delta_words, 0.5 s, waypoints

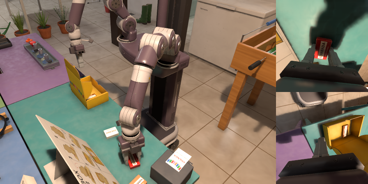R -328 650 1094, 15 94 -31, 58 -33 -75, 0. L -10 747 518, 4 100 -9, 92 0 38, 43. Base. Camera 765, 1 61 79, 100 -2 0

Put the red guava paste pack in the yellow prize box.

R right 0 L up 67 tipaway 0 close 3 B500500500
